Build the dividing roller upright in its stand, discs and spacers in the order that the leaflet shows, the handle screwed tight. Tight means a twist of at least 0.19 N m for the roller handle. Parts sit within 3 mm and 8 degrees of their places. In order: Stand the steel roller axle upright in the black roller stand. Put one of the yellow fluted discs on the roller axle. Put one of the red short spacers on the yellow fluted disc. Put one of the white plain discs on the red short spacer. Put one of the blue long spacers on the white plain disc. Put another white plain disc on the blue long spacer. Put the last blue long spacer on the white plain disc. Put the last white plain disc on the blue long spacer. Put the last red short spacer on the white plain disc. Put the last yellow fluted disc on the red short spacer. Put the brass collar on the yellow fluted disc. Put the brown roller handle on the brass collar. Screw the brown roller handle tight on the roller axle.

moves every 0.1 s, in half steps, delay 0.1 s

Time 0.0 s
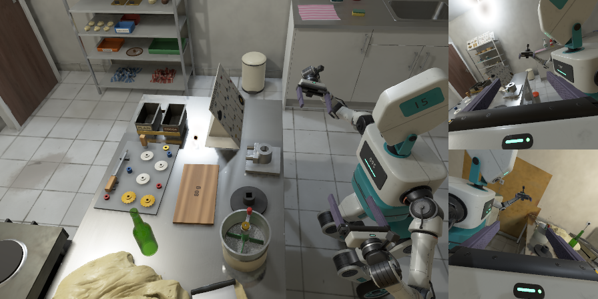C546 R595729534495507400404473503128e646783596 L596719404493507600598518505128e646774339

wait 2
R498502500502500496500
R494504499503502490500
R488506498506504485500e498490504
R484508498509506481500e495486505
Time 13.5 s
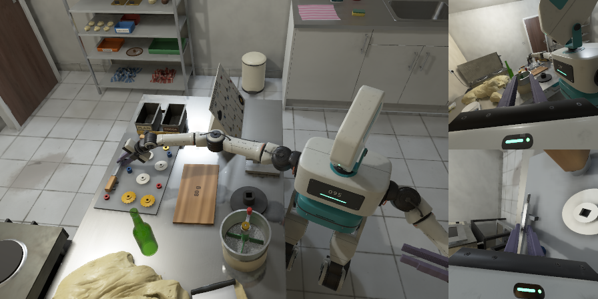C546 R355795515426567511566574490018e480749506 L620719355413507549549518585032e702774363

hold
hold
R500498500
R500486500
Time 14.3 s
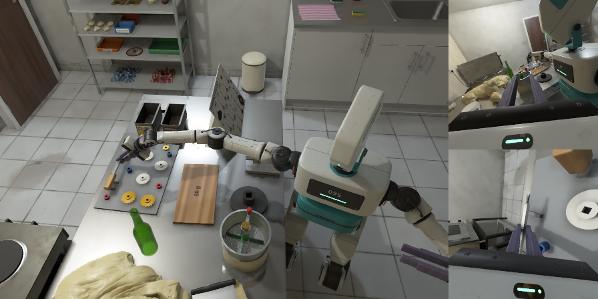C546 R356787513425565510565576493014e481748508 L620719355413507549549518585032e702774363

R541426445506482515500e549462571
R549426436506478517500
R551426432504478519500
R554428428505478521500
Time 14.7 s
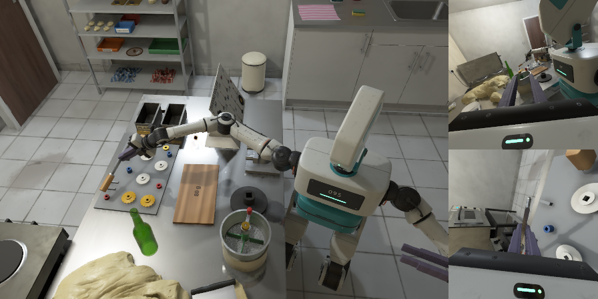C546 R366771502417555504555583505010e491739523 L620719355413507549549518585032e702774363

R554428428505478521500
R552428428505476521500
R554428426507476521500
R554428424507478521500
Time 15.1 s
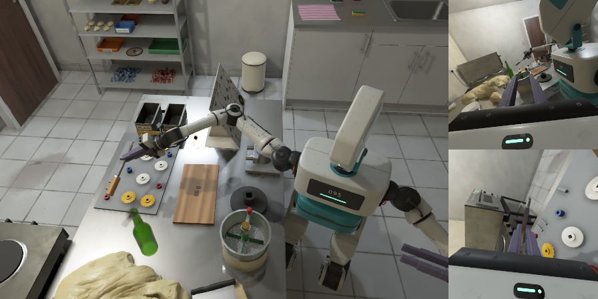C546 R378756486410542491540590518010e500734532 L620719355413507549549518585032e702774362

R554428424507478521500
R556428427505476523500
R556430427505476523500
R556430427507476521500
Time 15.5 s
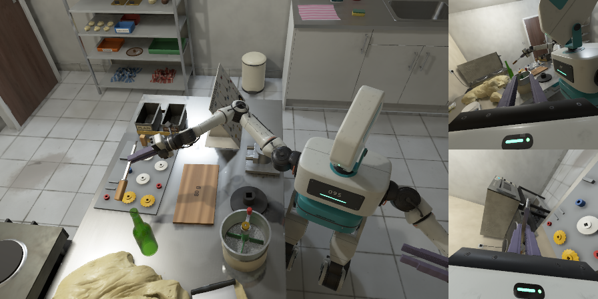C546 R390740470407528478521593528010e506732537 L620719355413507549549518585032e702774363

R556430427507478521500 L500500500
R558430427507478523500
R558432425507476523500
R558432425507476523500
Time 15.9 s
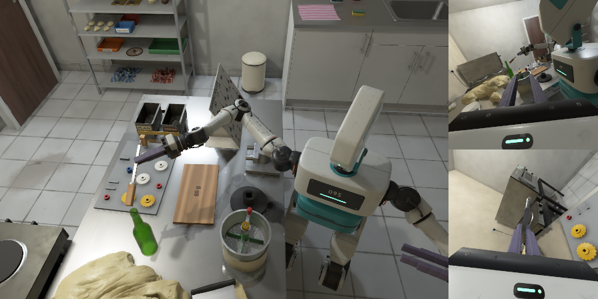C546 R403726454408515464501593537010e508732538 L620719355413507549549518585032e702774363

R560432425507476523500e498494498
R560432427507476523500
R560432427507476523500
R558436429507476521500
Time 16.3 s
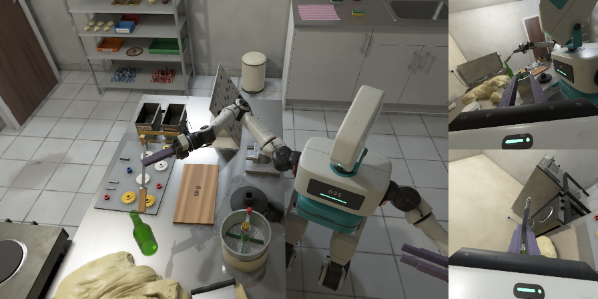C546 R417711438415503448478589541010e508731537 L620719355413507549549518585032e703774363

R553440436505478521500e488490486
R540454453504484517500
R526472469503490510500
R512486485499494504500
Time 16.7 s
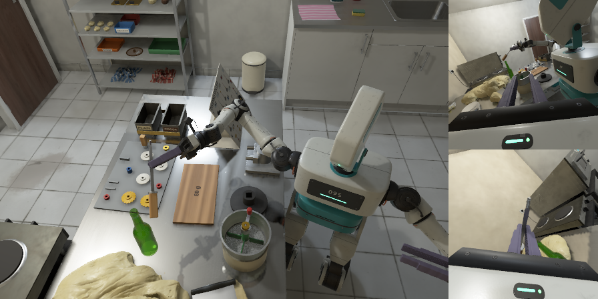C546 R427700426423495437461582541010e505729535 L620719355413507549549518585032e702774363

hold
hold
R500498502498500502500
hold
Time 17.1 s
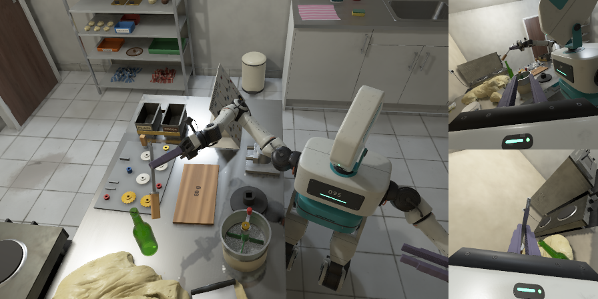C546 R428699425424494435459582540010e505729534 L620719355413507549549518585032e702774363

hold
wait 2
B500500497
B500500488
B500500475
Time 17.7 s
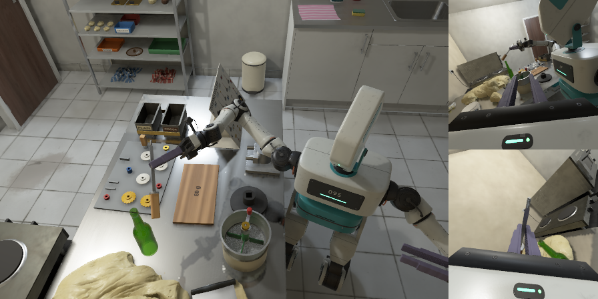C546 R428699425424494435459582540010e505729535 L620719355413507549549518585032e702774362

R500498502 B500500462
R499498504 L498500502 B500500451
B500500442
R499498504 L498500500 B500500435
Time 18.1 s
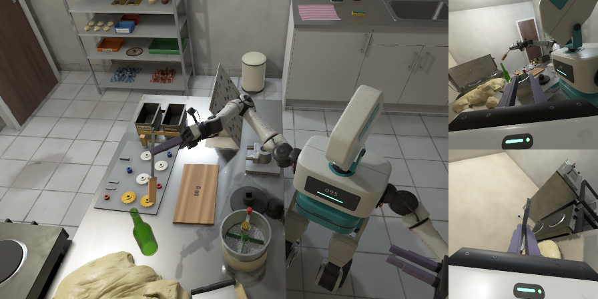C546 R425699445417494444464582544010e513729546 L608719355419507558558518579032e691774353

B500500429
B500500426
R500498502498502500500 B500500425
B500500427
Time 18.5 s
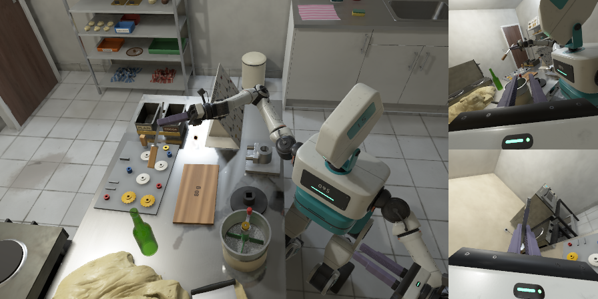C546 R426699485408494462474582551010e534729565 L586719358433507574574518565032e666774338

L500500500500500500500 B500500430
B500500436
R500498498 B500500445
L502500498 B500500455
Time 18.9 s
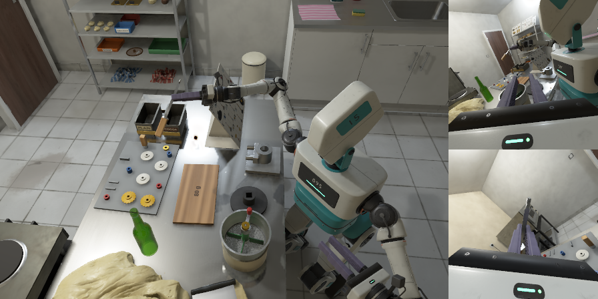C546 R436699524402494484486582555010e558729579 L564719366450507587586518548032e639774329

R501498496 B500500467
B500500479
R498498498 L502500498
R498498498
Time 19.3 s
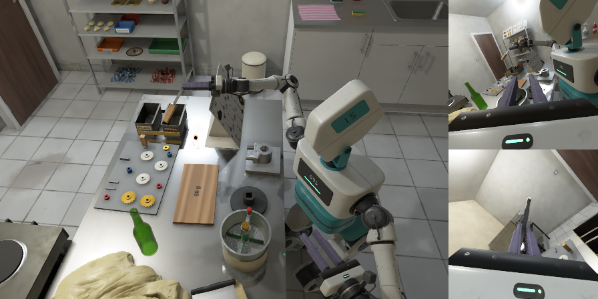C546 R444699542400494495492582557010e571729584 L555719371460507591591518538032e625774327

hold
hold
R500500500
R500500500500498502500
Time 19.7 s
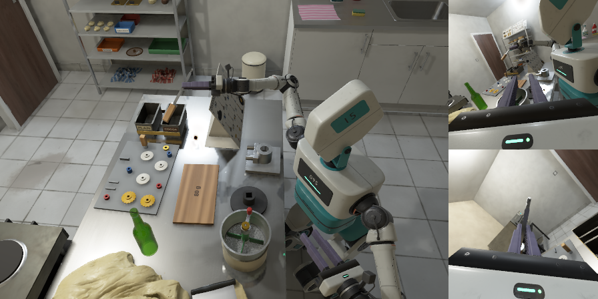C546 R443699542400494495492582557010e570729584 L555719371460507591591518538032e625774327

hold
hold
hold
R513498492502500500500
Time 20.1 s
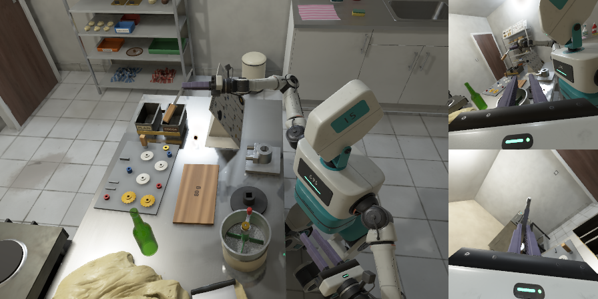C546 R443699542400494494491582557010e571730584 L555719371460507591591518538032e625774327

R531496482504500499500
R554492469511498495500
R573492453515496492500e563460482
R584490440521492491500e563470482
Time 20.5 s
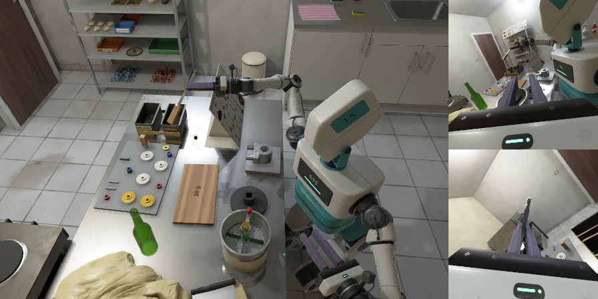C546 R450699539400496493493579561010e576727583 L555719371460507591591518538032e625774327

R585492432523488491500e539500493
R573496431525482493500e516518502
R555500430527476495500e505518505
R532502438525470497500
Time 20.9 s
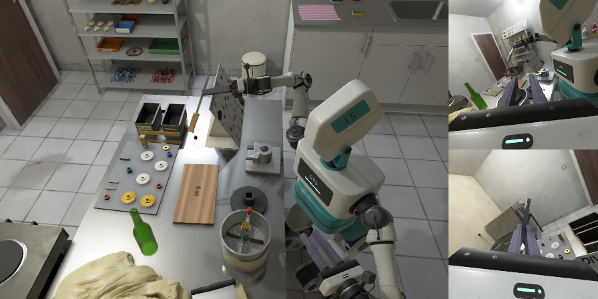C546 R468698525401505485492567574010e586724581 L555719371460507591591518538032e625774327

R511504445520468499500
R492506455518466500500
R479508461516466502500
R466510467514464502500
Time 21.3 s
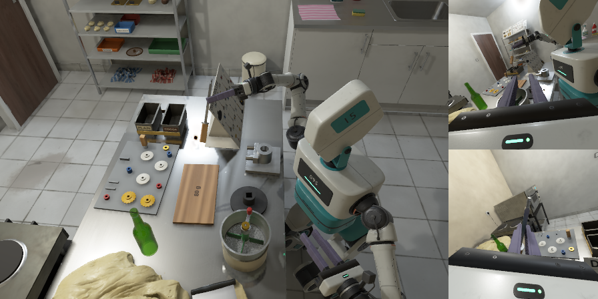C546 R472699513408512464475554581010e581728583 L555719371460507591591518538032e625774327

R457514470512464502500
R451516476512464504500
R448514479512466504500e412532495
R446516481510466503500e409530486
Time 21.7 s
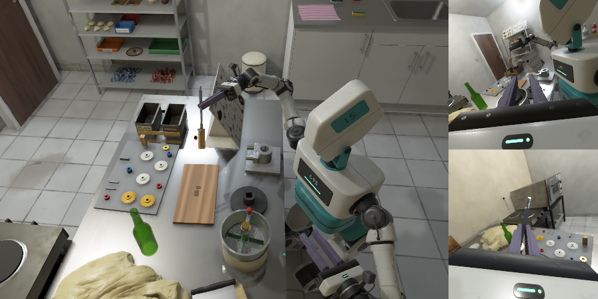C546 R463702506421516441453545576010e562737585 L555719371460507591591518538032e625774327

R446518481507464505500e404530478
R450520479507464505500e403532469
R461518477509464505500
R471522472509464507500
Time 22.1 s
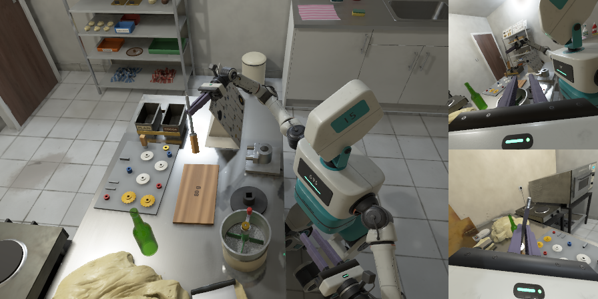C546 R452706501440520423432539562010e541744579 L555719371460507591591518538032e625774327

R482524469509466507500
R492526467511466507500e426520452
R505528464511466507500
R520532458511466509500
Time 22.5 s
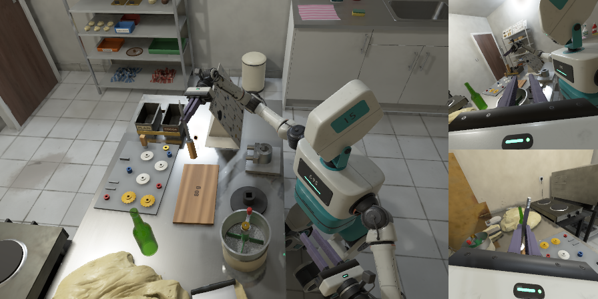C546 R448712495462525411416530544010e524749569 L555719371460507591591518538032e625774327

R536532456511466511500
R553536450513466512500
R565540446513466512500
R582542442513468512500
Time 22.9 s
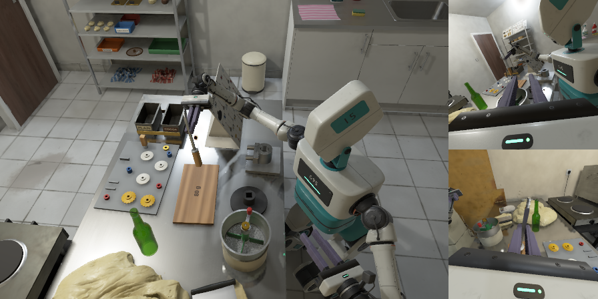C546 R455720485484531406405520523010e518751563 L555719371460507591591518538032e625774327

R592540443510472513500
R596538446510476513500
R595536448508478513500
R591532451507480511500
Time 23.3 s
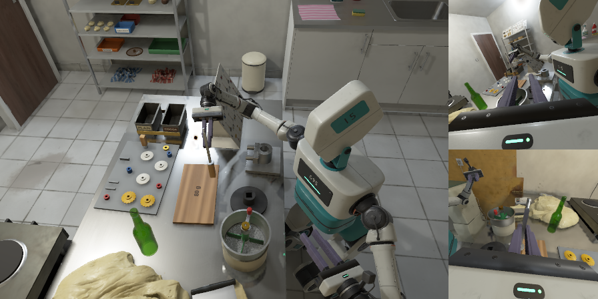C546 R475729473500538408400508503010e521753566 L555719371460507591591518538032e625774327

R584528458507484509500
R560518471505490507500
R534510484501494504500
R517504492
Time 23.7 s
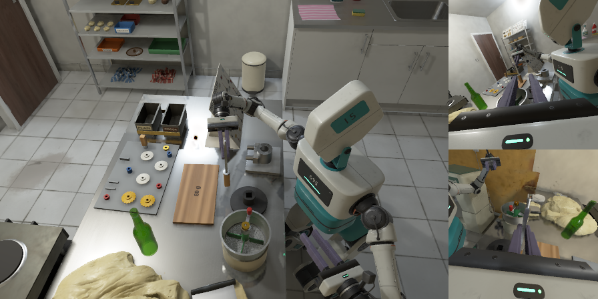C546 R492735464508543410400501492010e525753570 L555719371460507591591518538032e625774327

R509500495
R504498499502500500500
hold
hold
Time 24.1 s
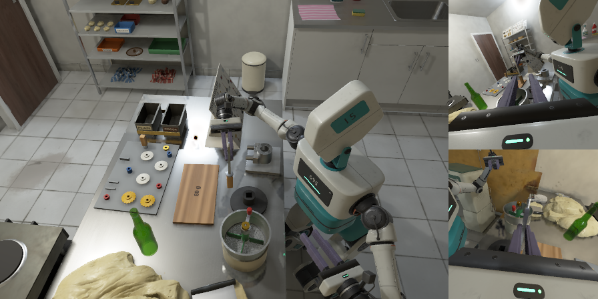C546 R495735463508544410400500491010e525752570 L555719371460507591591518538032e625774327

hold
hold
R511502495
R524504487502502502500
R545506476505504507500
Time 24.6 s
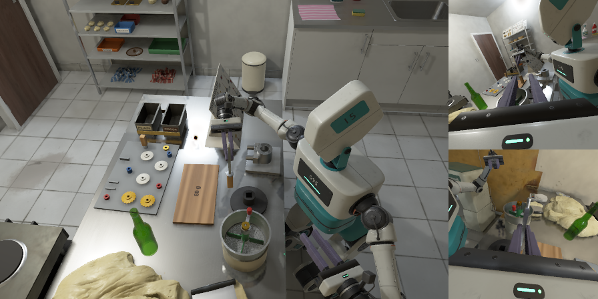C546 R496736463509544411400500491010e526752570 L555719371460507591591518538032e625774327

R565510466509506509500
R578512462509508509500
R578512462507508507500
R563512468505504507500
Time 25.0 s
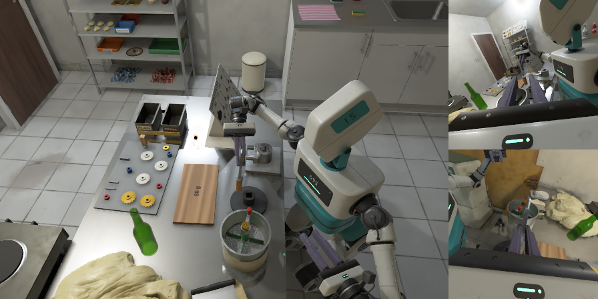C546 R509738456501549413400494495010e527751571 L555719371460507591591518538032e625774327

R545510476505502505500
R526512487
R511512493
R502512498500500500500
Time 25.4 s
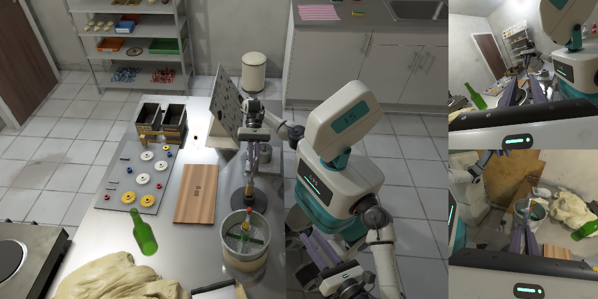C546 R519741451497553415400491498010e523751568 L555719371460507591591518538032e625774327

R502510500
R504506497
R505502495
R502502498498500498500
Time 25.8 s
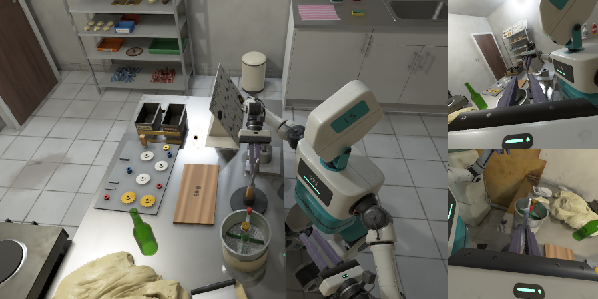C546 R520743450497553415400491498010e524751569 L555719371460507591591518538032e625774327

R498502504495500495500
R491504511489500491500
R486506516487500488500
R484508518489500489500
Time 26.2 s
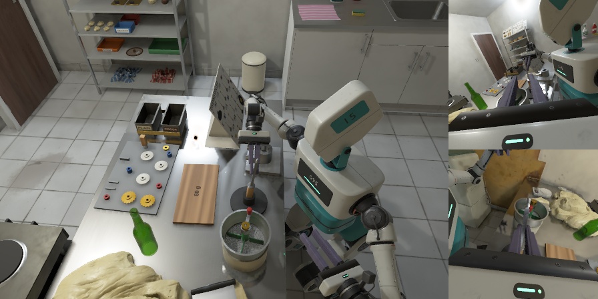C546 R519744451498550413400493498010e530749573 L555719371460507591591518538032e625774327

R484512516493500491500
R491508511497500494500
hold
hold
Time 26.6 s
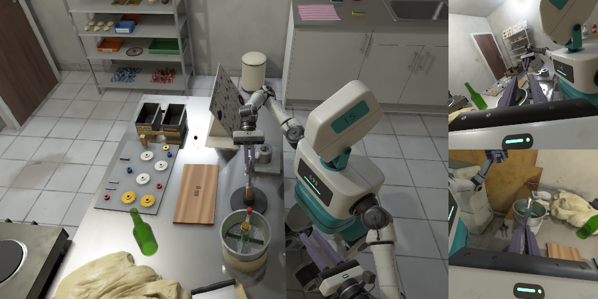C546 R516746454501544410400500499010e542742580 L555719371460507591591518538032e625774327

hold
hold
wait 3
R501510504500500500500
R501520506498500500500
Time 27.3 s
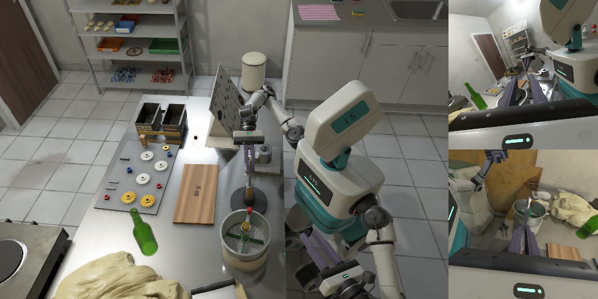C546 R516746454501544410400500499010e542742580 L555719371460507591591518538032e625774327

R501526504
R500528502
R500528502
R502524502500500500520
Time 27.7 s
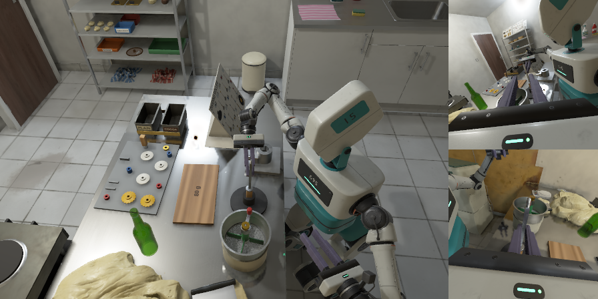C546 R516752455501543410400500499010e547740581 L555719371460507591591518538032e625774327

R502514502
R502508502
hold
hold
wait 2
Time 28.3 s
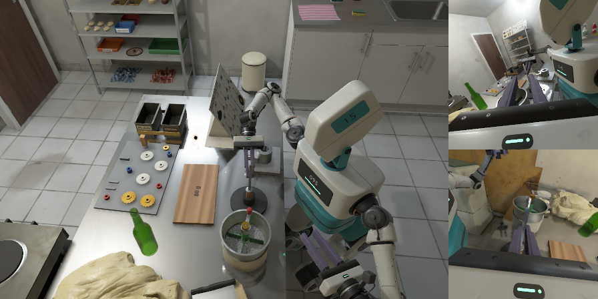C546 R516754455501542409400500499010e549739582 L555719371460507591591518538032e625774327

hold
hold
R500500500
hold
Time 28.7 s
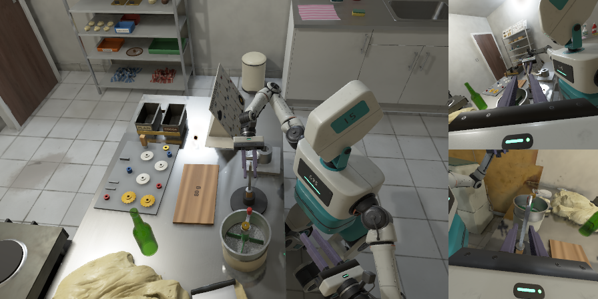C546 R516755455501543410400500499030e549739582 L555719371460507591591518538032e625774327

hold
hold
hold
R498500498
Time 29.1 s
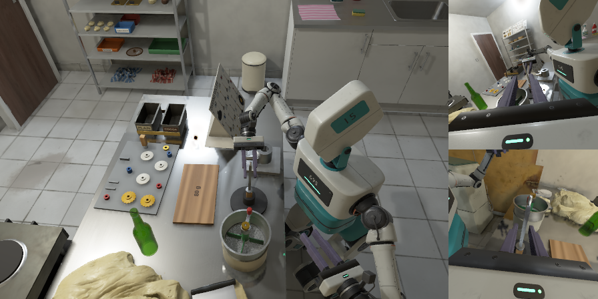C546 R516755455501543410400500499030e549739582 L555719371460507591591518538032e625774327

hold
hold
hold
R501488510
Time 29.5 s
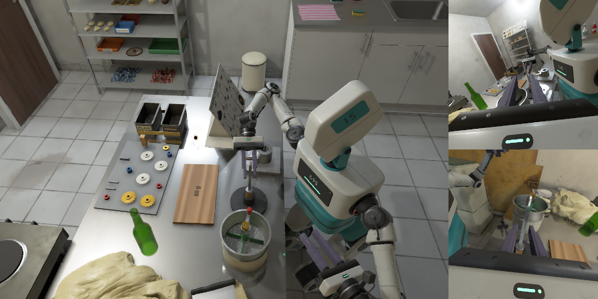C546 R516755455501543410400500499030e548739582 L555719371460507591591518538032e625774327

R495474522
R483454534500504500500
R466436542500506498500
R446426541502510498500
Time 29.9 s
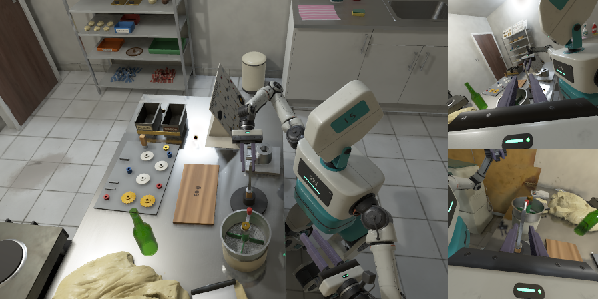C546 R513747460499543410400500501030e551738582 L555719371460507591591518538032e625774327

R431426533502514498540
R421434522502516498540
R415440515502516498540e383562453
R406444510502518498540e362572428
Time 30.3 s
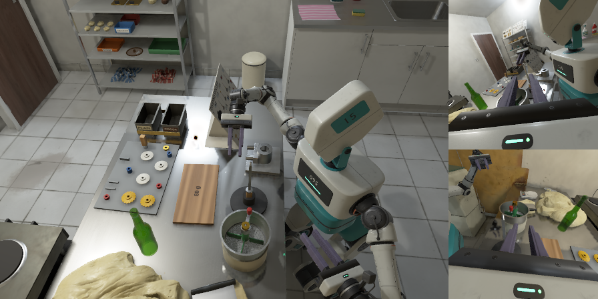C546 R498732467491545411401501511030e541742579 L555719371460507591591518538032e625774327

R399446503502520498540e374544411
R398448497502522498526
R398450495504522501500
R396454493504522501500
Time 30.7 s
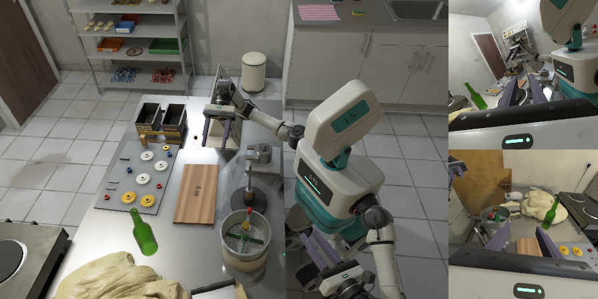C546 R476720467480547414403503525081e516752561 L555719371460507591591518539032e625774327

R393456488504522499500e456460436
R391460488504522501500e465454441
R390464490504524501500
R386474491502526500500
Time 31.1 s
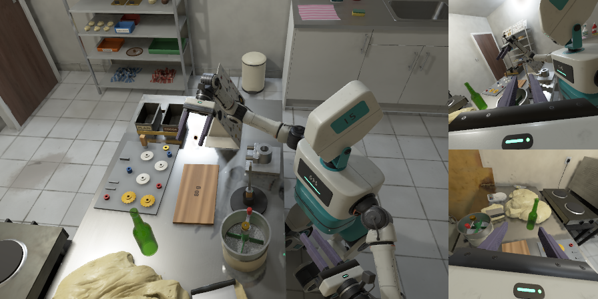C546 R453711465468550419408504539085e505743546 L555719371460507591591518538032e625774327

R384488491504528501500
R384506491504528501500
R386520493504530501500
R389538498504530502500
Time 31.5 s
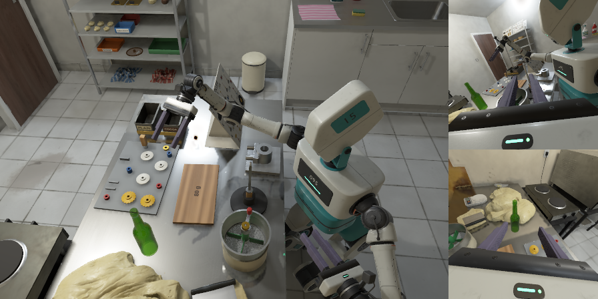C546 R428710462455553428417505556085e501734533 L555719371460507591591518538032e625774327

R397552499504528502500
R405568500504528501500
R415578499504528501500
R425586500504524501500
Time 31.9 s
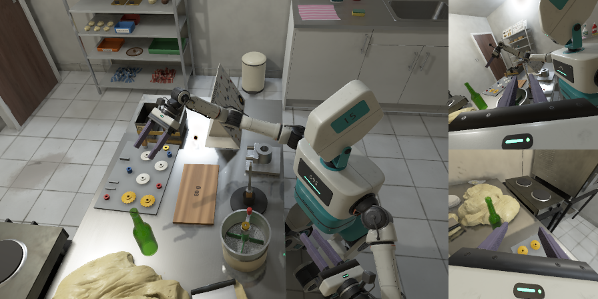C546 R407723461442555440431504572085e498734525 L555719371460507591591518538032e625774327

R433592503504522501500
R441596503504522501500
R449600504504520501500
R455602504504518501500
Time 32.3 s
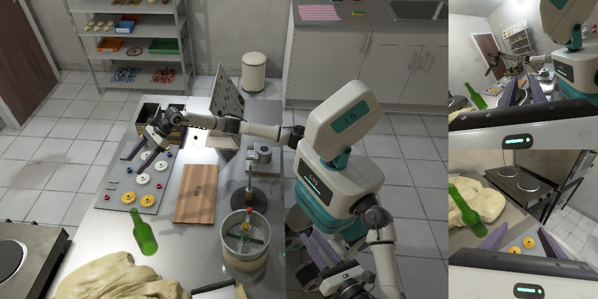C546 R394744461433558453443503582085e497742522 L555719371460507591591518538032e625774327

R459604505502518498500
R463604503502518498500
R465604504502516500500
R471600504502514500500
